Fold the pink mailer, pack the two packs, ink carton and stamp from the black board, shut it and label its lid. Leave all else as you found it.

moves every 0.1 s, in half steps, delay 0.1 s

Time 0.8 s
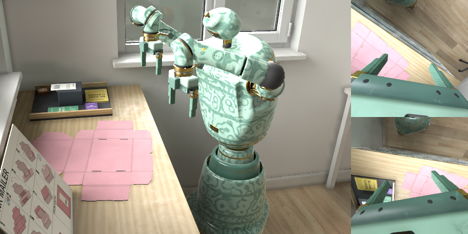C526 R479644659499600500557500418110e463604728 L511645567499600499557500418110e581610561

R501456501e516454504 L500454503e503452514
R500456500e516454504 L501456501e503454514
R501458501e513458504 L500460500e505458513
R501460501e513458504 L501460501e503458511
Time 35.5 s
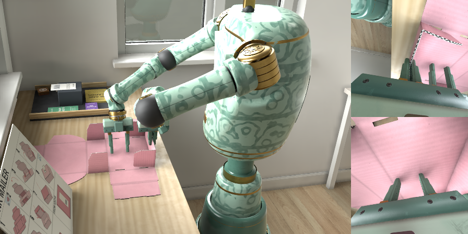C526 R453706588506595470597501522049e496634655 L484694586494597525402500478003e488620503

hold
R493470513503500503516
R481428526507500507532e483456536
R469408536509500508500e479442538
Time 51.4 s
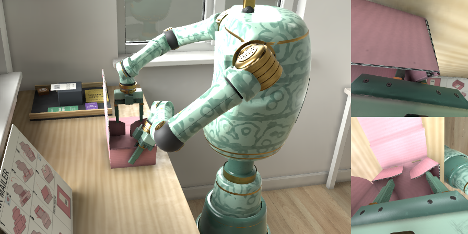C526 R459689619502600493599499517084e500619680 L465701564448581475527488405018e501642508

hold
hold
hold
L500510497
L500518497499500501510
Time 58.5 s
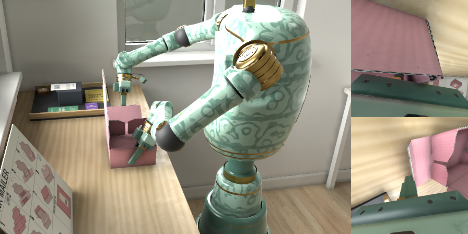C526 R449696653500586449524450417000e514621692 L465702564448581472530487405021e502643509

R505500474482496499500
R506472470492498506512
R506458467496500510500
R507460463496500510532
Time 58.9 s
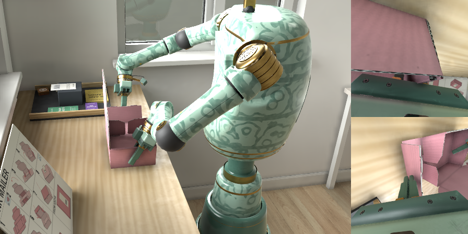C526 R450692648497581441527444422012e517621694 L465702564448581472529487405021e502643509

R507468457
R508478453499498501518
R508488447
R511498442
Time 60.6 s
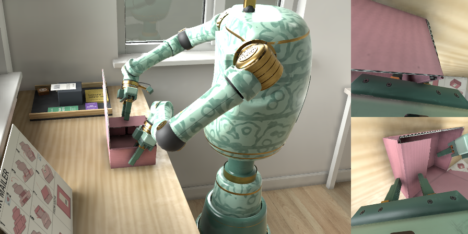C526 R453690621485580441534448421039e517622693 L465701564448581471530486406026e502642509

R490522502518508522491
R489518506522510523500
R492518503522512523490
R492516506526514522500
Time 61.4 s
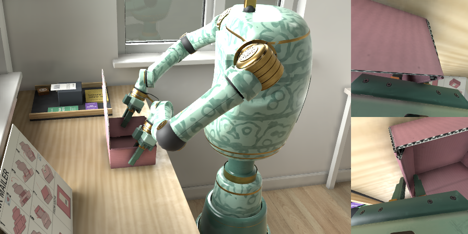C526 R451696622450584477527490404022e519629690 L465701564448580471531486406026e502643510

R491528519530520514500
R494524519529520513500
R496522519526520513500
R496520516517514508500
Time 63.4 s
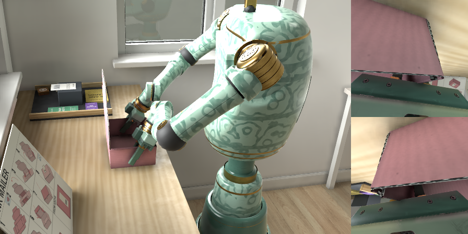C526 R450701624441580503512513402019e518638682 L464701564448580471531486406026e502643510

hold
hold
R496528507502504504510
hold
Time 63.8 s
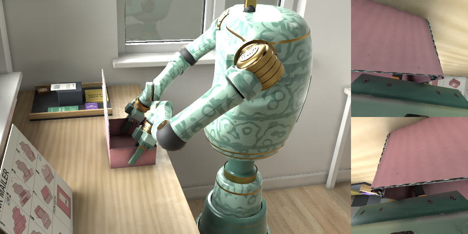C526 R450702624441581503512513402030e518638682 L465701564448580471531486406026e502643510

hold
hold
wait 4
R495522506503502506494
hold
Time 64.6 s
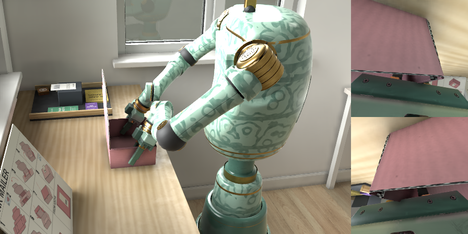C526 R450702624442581504512513402028e518638682 L464701564448580471531486406026e502643510

hold
hold
R495524509
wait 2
R495510509
R493496507502502507492
R492496506
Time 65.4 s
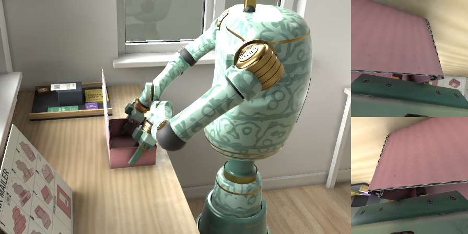C526 R450702624442581504512513402025e518638682 L465702564448580471531486406026e502643510

R493500504
R493500504
hold
hold
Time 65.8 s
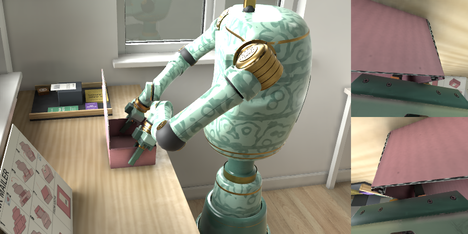C526 R450701624441580503513513402020e518638682 L464701564448580471531486406026e502643510

hold
R495500506502502504493
hold
R495502506
hold
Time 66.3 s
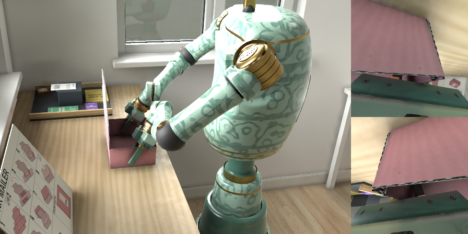C526 R450701624441580501513512402018e519638683 L464702564448580471531486406026e502643510

hold
R495510506506504503509
R495516506
R495524506
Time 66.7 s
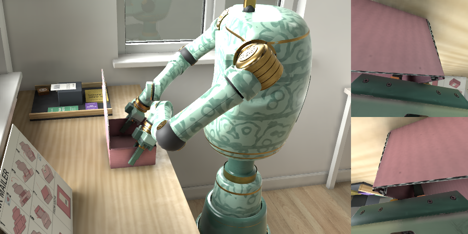C526 R450701624440580502513512402019e519638682 L464701564448580471531486406026e502642510

R495528506503504503510
R495528506
hold
hold
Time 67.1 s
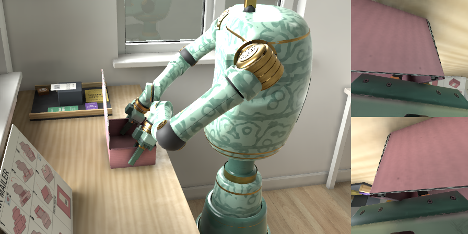C526 R450702624441581503513514402029e518638682 L464701564448580471531486406026e502643510

hold
R493520504500502506491
hold
hold
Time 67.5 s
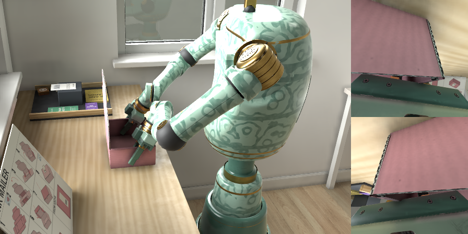C526 R450702624441581504513514402021e518639681 L464701564448580471531486406026e502643510

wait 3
R493520504500502506503
R493520504500502506506
hold
R494522503
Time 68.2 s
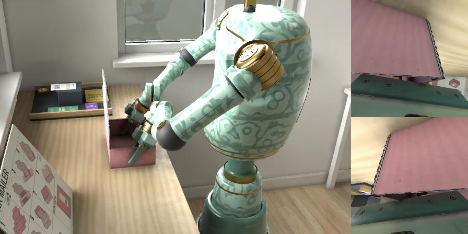C526 R450702624441581504513514402027e518639681 L464701564448580471531486406026e502643510

hold
hold
hold
hold
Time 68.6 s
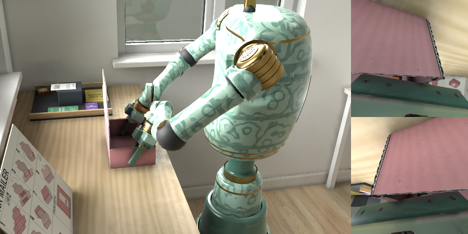C526 R450703624441581504512514402027e518639681 L464701564448580471531486406026e502643510

R493502504496498499513 L493496499504504498514
R493480504493496490500e488474519 L489478498511506494500
R492448500490492485500 L487448499518508489500e479468455
R499422499488488478500 L496428502521512484497e477458451
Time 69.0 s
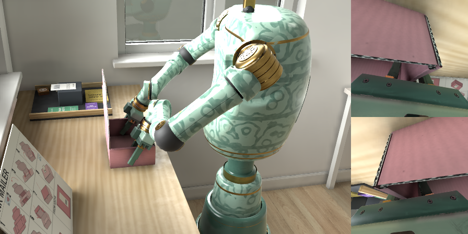C526 R449700625447585500516509402040e516633685 L463698564451584477528490404040e500639504

R506414508498480479500 L501428501515514484500
R514420524507472484500 L506440500507514487497
R520446552509468487500 L507452493504514490500
R527472580508468488500 L509460481504516490496
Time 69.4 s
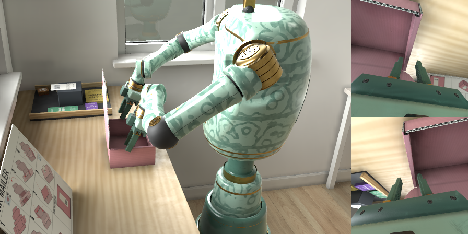C526 R451682628460591492533506406040e516621693 L463683564459591490517497401034e496632496

R532488592508468488500 L512466470502516489500
R533494596509468487500 L513474460501516490497
R533498599509470487500 L514482453503516491500
R532498598508470488500 L514486450504514490497
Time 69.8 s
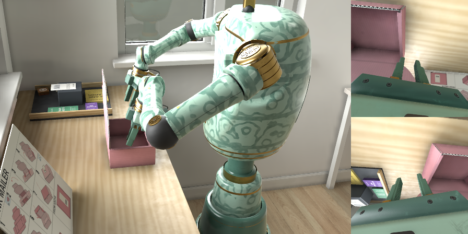C526 R458679649470595490555508417040e527610704 L466677556465594497504498400027e498628484

R533498599508470488500 L515486449502514489500
R533498599510470490500 L515486449501516490496
R532498598510470490500 L514488450501516490500
R532498598509470487500 L515488449501514490497
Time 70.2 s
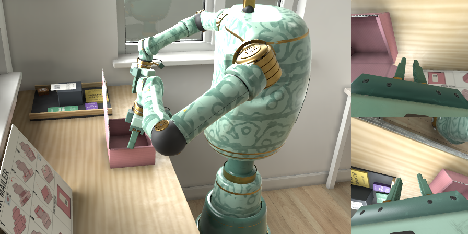C526 R464679668479597490571508430040e535604708 L469674546471596502493500400020e502625475

R532498598509470487500 L515486449504514490500
R533498599510470490500 L514486450504514490497
R533498599510468490500 L514486450501514490500
R532498598510468490500 L515486449501516490496
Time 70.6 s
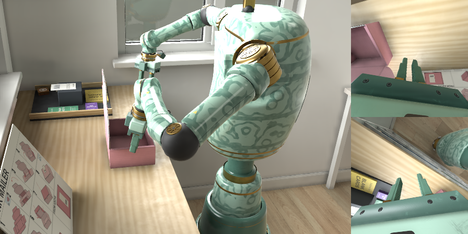C526 R472679693491599494587505452040e544597711 L472670533480598508481504402014e510619460

R530498599510470490500 L515486449504516490500
R530496594510472490500 L514486453503514491500
R519496556507482493500 L509492470500508494500
R505498518
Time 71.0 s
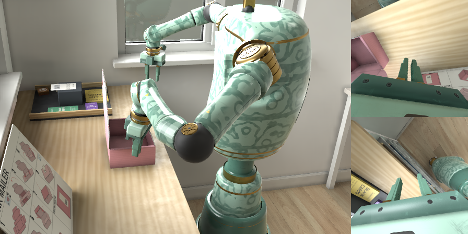C526 R479678714499600499596500472040e546595712 L475667523487599511470507405009e517615453

hold
L500500500
R501500499
hold
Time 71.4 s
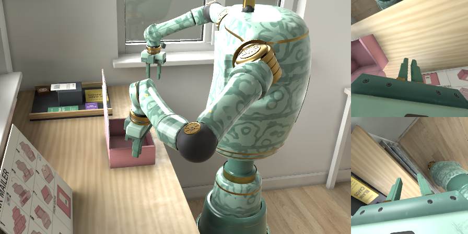C526 R479678714500600500596500473040e546596712 L475667523488599511470507405009e517615453

L503500500
L504500498
hold
hold
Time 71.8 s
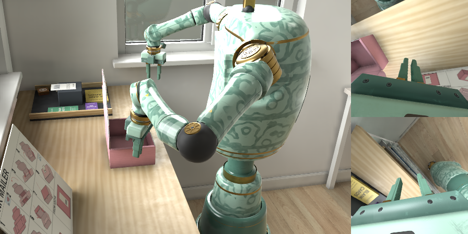C526 R479678714500600500596500473040e546596712 L476667522488599511470507405009e517615453

hold
B500499501
B500494507
B499487515
B498480522
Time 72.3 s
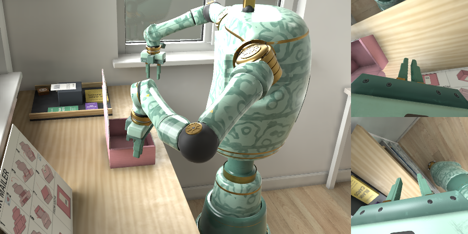C526 R477678714500600500597500474040e543595714 L477667522488599511472507404009e520615454

B498474529
B498468536
B498463542
B498459547
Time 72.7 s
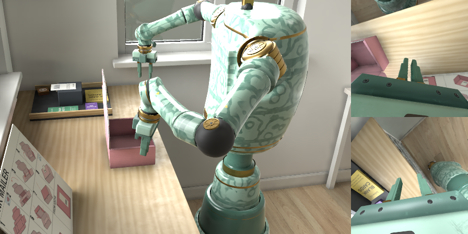C526 R464678718500600500599500484040e528596724 L483667527487599510481507402009e534615464

B498456550
B498454551
B498453552
B498454552
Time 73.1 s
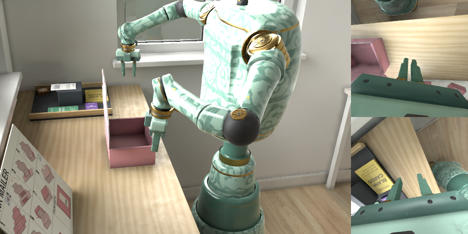C526 R443678720500600500600500499040e505596736 L491667534485599507497507400009e551615480

B498456550
B498459546
B498463542
B498468537
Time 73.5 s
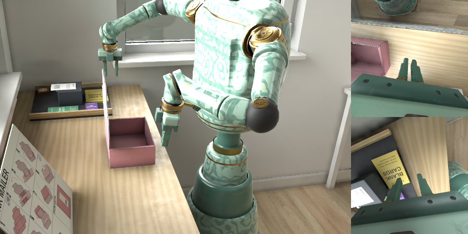C526 R423678718500600500599500514040e482596743 L497667542484599505512507401009e565615497

B499473530
B499480522
B499487515
B499494507
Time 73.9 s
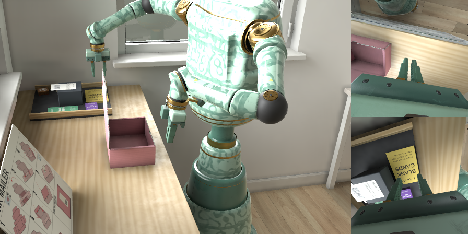C526 R411678716500600500597500523040e470596746 L501667546484599504520507402009e571615506

hold
hold
hold
hold
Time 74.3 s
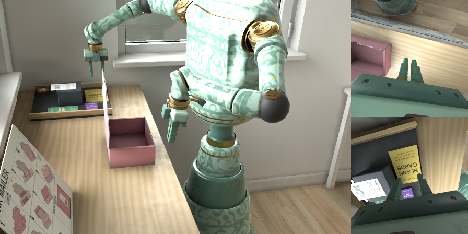C526 R410678716500600500597500523040e470596746 L501667547484599504521507402009e571615506

hold
hold
R496542499
R491586497
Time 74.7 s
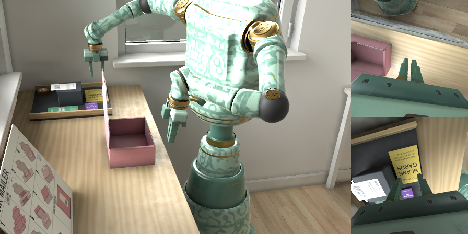C526 R410678716500600500597500523040e470596746 L501667547484599504521507402009e571615506

R491600497
R493594499
R496568499
R500538500
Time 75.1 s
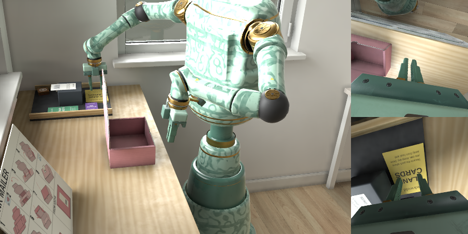C526 R408698715500600500597500523040e465606740 L501667547484599504521507402009e571615506

R501518501
R503510500500500500500
R511508502
R523508505
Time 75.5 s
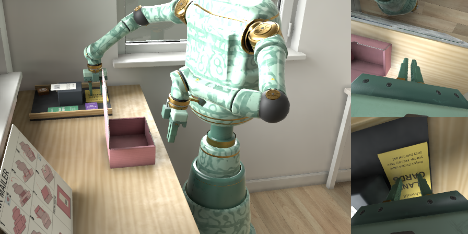C526 R408703715499600500597501523041e465608739 L501667547484599504521507402009e572615506

R530508506
R529504507500500497510
R520492505
R506478503500500497540
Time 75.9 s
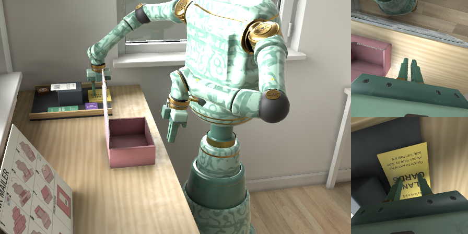C526 R414703717499600500597501523050e467605742 L501667547484599504521507402009e571615506

R499464499501500499540
R496462499500500500530
R499476499
R500492500
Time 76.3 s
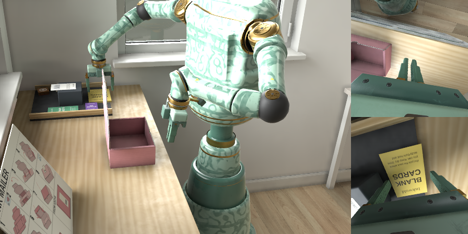C526 R413697716500600500597500523110e468603743 L501667547484599504521507402009e571615506

hold
hold
hold
hold
R501498501
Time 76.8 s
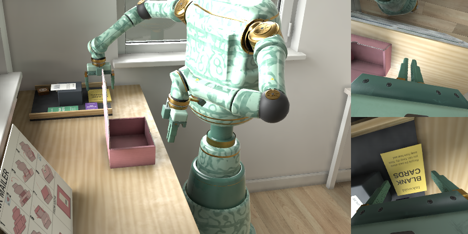C526 R413696716500600500597500523110e468602743 L501667547484599504521507402009e571615506

R503498500
R503498500
hold
hold
R497512500498500511500
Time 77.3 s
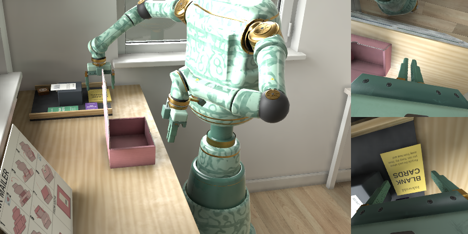C526 R413695716500600500597500523110e468602744 L501667547484599504521507402009e571615506

R496526499495500523500
R499532499495500517500
R501532499
R501526499
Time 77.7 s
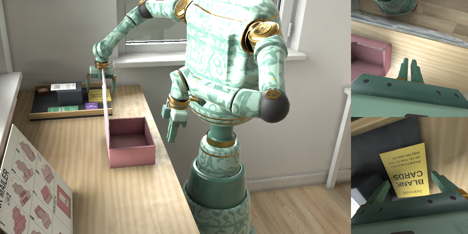C526 R413702716489599497597511523110e469603744 L501667547484599504521507402009e571615506

R500518500
R501508501
hold
hold
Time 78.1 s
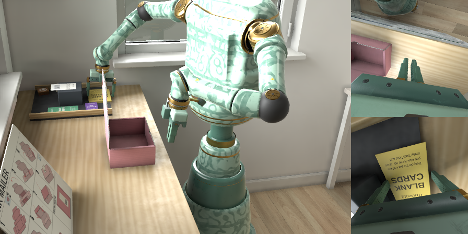C526 R413704716489599497597512523110e469604743 L501667547484599504521507402009e571615506

R500500500
hold
R497496500
R493492499
R491492497
R490498496501500499500
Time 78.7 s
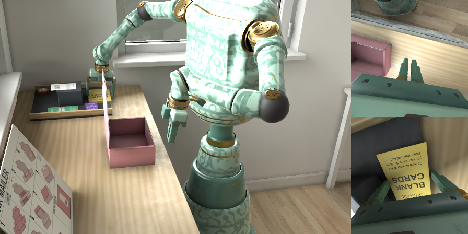C526 R412703716489599497597511523110e468604743 L501667547484599504521507402009e571615506

R493504499503500494500
R497506500502500489500
R499506499502500486500
R499506499504500487500
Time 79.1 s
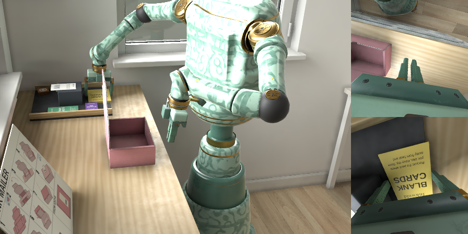C526 R411704716495600499597505523110e466608740 L501667547484599504521507402009e571615506

R500504500
hold
R500500500500500500500
R500500500500500500489
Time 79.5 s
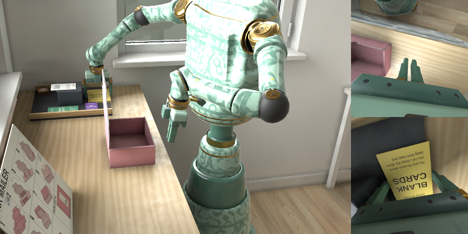C526 R410705716500600500597500523110e465609739 L501667547484599504521507402009e571615506

hold
hold
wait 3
R501498501
R501488501
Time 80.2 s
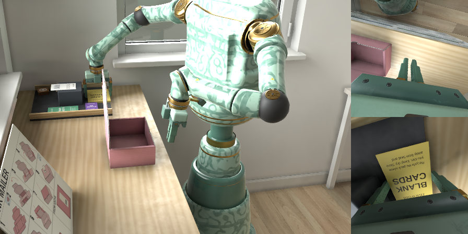C526 R410705716500600500597500523107e465609739 L501667547484599504521507402009e571615506

R500472500
R500446500
R500428500
R501450501
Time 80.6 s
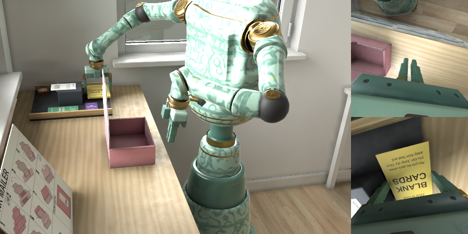C526 R410694716500600500597500523107e467603742 L501667547484599504521507402009e571615506

hold
R500498500
hold
R501490499
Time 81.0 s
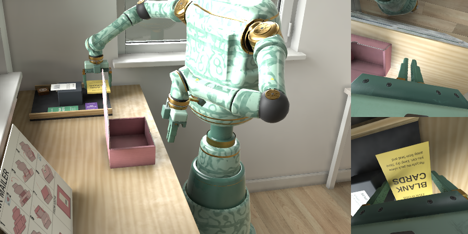C526 R410692716500600500597500523107e467602743 L501667547484599504521507402009e571615506

R504454496
R511418485
R530424459
R549452433
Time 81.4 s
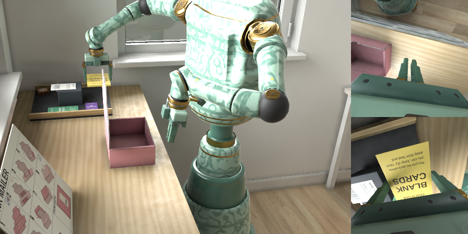C526 R414679711499600500597501523107e470596746 L501667547484599504521507402009e571615506

R557476419
R559492413
R562498410
R562498413500502500500
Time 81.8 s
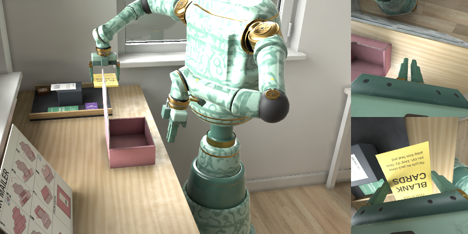C526 R425677695500600500597500523107e470596746 L501667547484599504521507402009e571615506

R562498413
R561498412e472528471
R562498410e466532460
R561498412
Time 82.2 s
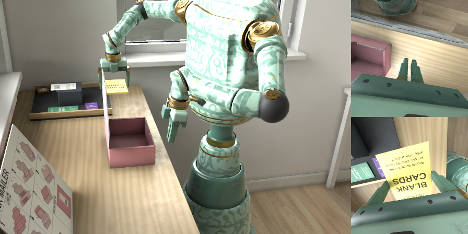C526 R440676672499600500598501522107e463604738 L501667547484599503521507402009e571615506

R558498412
R552498406
R543498401
R536500400
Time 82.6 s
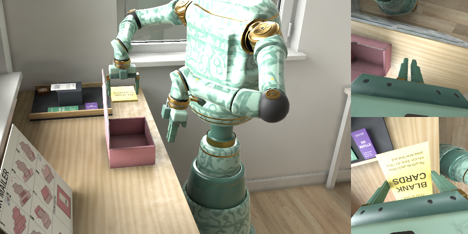C526 R450676654500600500598500522107e457611728 L501667547484599503521507402009e571615506

R529500399
R525500397
R523502396
R523502396
